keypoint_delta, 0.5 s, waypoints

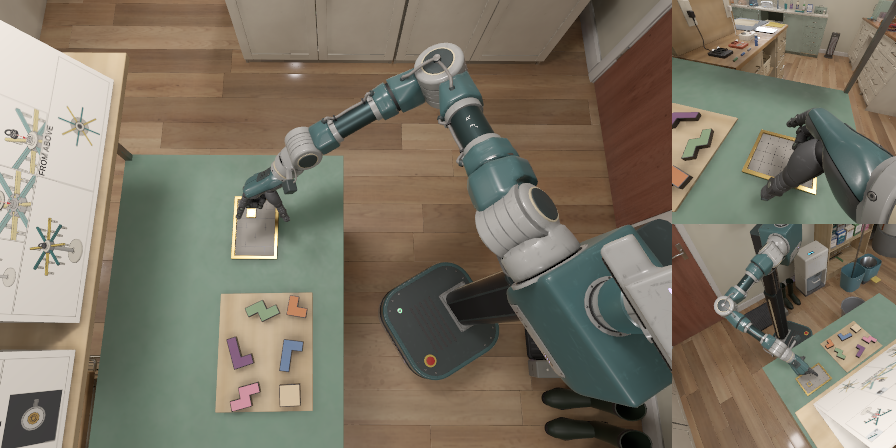R -176 1045 281, -2 85 -53, -100 0 5, 72, tips 15 -12 123, 15 106 124, 6 44 75, -10 40 66, -21 39 60. Base. Camera 1172, 0 97 24, 100 0 0

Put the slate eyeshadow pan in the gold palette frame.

R502501493485501500513501499t500511501i500488501m500499501r500500500l500500500 B500500500
